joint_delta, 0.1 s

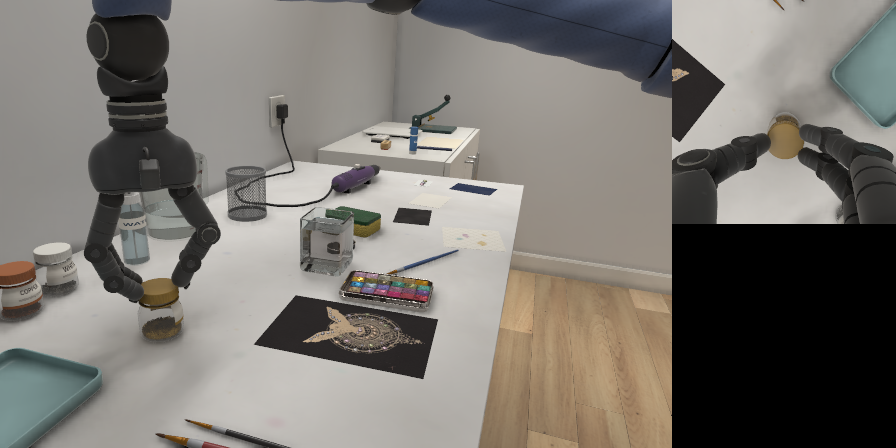R joints -6 105 -2 76 -86 17 125, 518 -937 76, 0 2 -100, 67 -74 -1, 32, tips 0 -27 174, 15 27 177, -15 28 178. Torso joints 449. Camera 949 -542 338, -88 -34 -33, -37 93 2

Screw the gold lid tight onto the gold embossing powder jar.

R504524452515544530523485t500503501i500497501m500496500 T498
